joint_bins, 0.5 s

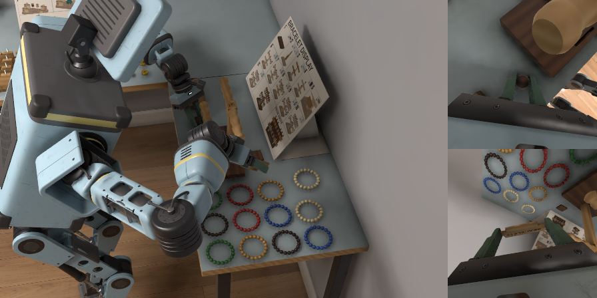R joints 148 61 -116 134 -116 66 -140, 493 -244 236, 63 7 -77, -51 79 -34, 89. L joints 98 59 -98 120 -113 45 4, 452 177 17, 24 -44 -87, -88 -48 -1, 25. Torso joints 417. Base. Camera 92 -1253 1481, 21 64 -74, 96 -29 1

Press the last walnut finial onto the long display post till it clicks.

128 128 128 128 128 128 128 186 138 133 136 137 141 140 127 27 128 128 128 128
